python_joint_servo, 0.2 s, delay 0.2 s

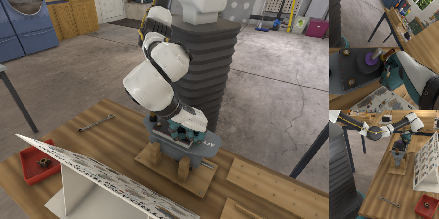R joints 40 33 58 63 -101 -84, 502 -411 192, -1 0 -100, 25 97 0, 1, tips 17 36 105, 19 59 106, 6 44 71, -9 40 63, -21 39 57. Torso joints 450. Base. Camera 781 -631 562, -70 38 -61, 47 88 1
arm.servo_j([0.700, 0.578, 1.018, 1.097, -1.768, -1.474])
arm.gripper.move(0.001)
arm.move_thumb(0.017, 0.036, 0.105)
arm.move_index(0.019, 0.059, 0.106)
arm.move_middle(0.006, 0.044, 0.071)
arm.move_ring(-0.009, 0.040, 0.063)
arm.move_little(-0.021, 0.039, 0.057)
torso.move(0.450)
base.move(0.000, 0.000, 0.000)

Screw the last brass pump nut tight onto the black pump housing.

arm.servo_j([0.353, 0.685, 1.480, 1.081, -1.352, -0.691])
arm.gripper.move(0.000)
arm.move_thumb(0.018, 0.042, 0.102)
arm.move_index(0.019, 0.054, 0.104)
arm.move_middle(0.006, 0.044, 0.067)
arm.move_ring(-0.010, 0.040, 0.061)
arm.move_little(-0.021, 0.039, 0.055)
